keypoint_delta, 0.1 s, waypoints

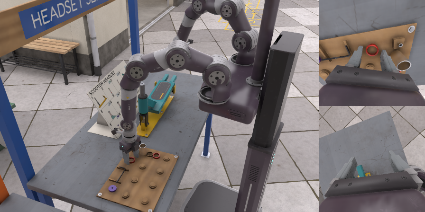R 166 797 1671, 26 84 47, 87 0 -49, 94. L -147 986 1025, 0 100 0, 66 0 75, 53. Base. Camera 1008, -1 55 83, 100 1 0

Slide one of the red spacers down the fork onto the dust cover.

R501500500499500500499500500 L499506501495500493506499505 B500500500
